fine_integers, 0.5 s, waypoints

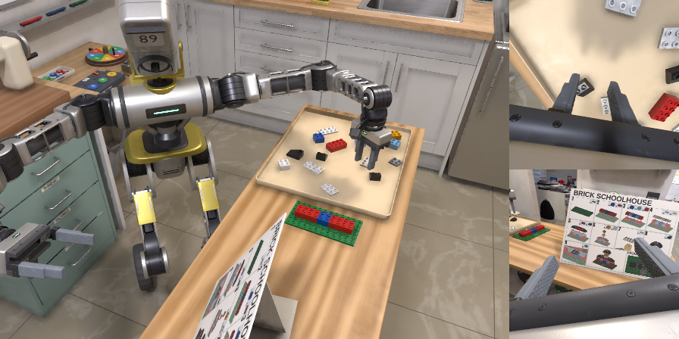R 640 -246 213, 40 91 -7, 87 -36 33, 110. L 390 527 79, 1 0 -100, -97 -26 -1, 42. Base. Camera 1235 -91 818, -75 25 -61, 31 95 1
63957,-24616,21331,-14445,-13396,-16810,11000,38964,52742,7946,-24863,19082,-101,4155,0,0,0

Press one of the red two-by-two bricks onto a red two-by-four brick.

63953,-24638,21344,-14457,-13397,-16810,11000,30021,61201,7624,-29385,11103,-37,4155,-21,1,-1
